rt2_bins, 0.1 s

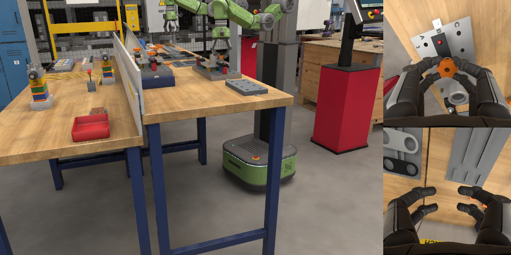R 475 -389 1071, 0 -1 -100, 0 100 -1, 37, tips 19 -26 131, 18 26 131, -18 26 131, -18 -26 131. L 490 206 990, 0 0 -100, 83 -56 0, 16, tips 19 16 145, 18 -16 145, -18 -17 145, -18 16 145. Base. Camera 1422 1514 1225, -46 -81 -37, -86 50 -4

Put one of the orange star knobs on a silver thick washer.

0 128 128 128 128 128 128 180 128 128 128 128 128 128 128 128 128 128 128 128 128 128 128 128 128 100 247 128 131 129 128 123 129 128 123 129 128 133 129 128 128 128
